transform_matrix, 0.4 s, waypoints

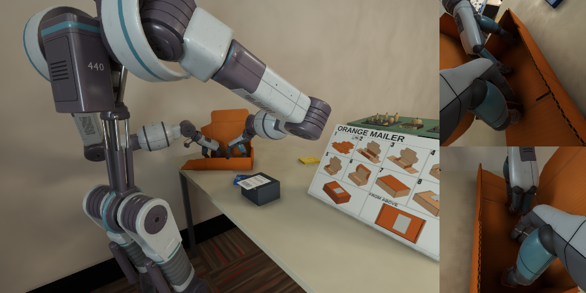R 628 -39 23, 2 0 -100, 18 98 1, 76, tips 22 9 153, 30 105 154, 6 106 155. L 604 109 23, 34 18 -92, -47 88 0, 13, tips 21 -38 152, 26 -70 152, 7 -73 154. Base. Camera -433 -581 481, 82 50 -29, 50 -86 -9
right matrix: -0.984 0.175 0.023 0.628 0.175 0.985 0.001 -0.039 -0.023 0.005 -1.000 0.023; gripper: 0.076; thumb: 0.022 0.009 0.153; index: 0.030 0.105 0.154; middle: 0.006 0.106 0.155
left matrix: -0.816 -0.469 0.338 0.604 -0.434 0.883 0.176 0.109 -0.381 -0.003 -0.925 0.023; gripper: 0.013; thumb: 0.021 -0.038 0.152; index: 0.026 -0.070 0.152; middle: 0.007 -0.073 0.154
base: 0.000 0.000 0.000

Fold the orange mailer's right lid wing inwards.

right matrix: -0.985 0.174 0.016 0.627 0.174 0.985 0.000 -0.040 -0.016 0.003 -1.000 0.003; gripper: 0.074; thumb: 0.021 0.012 0.153; index: 0.030 0.105 0.155; middle: 0.006 0.105 0.155
left matrix: -0.818 -0.469 0.333 0.600 -0.433 0.883 0.179 0.108 -0.378 0.002 -0.926 0.058; gripper: 0.038; thumb: 0.022 -0.030 0.153; index: 0.031 -0.087 0.154; middle: 0.006 -0.085 0.155
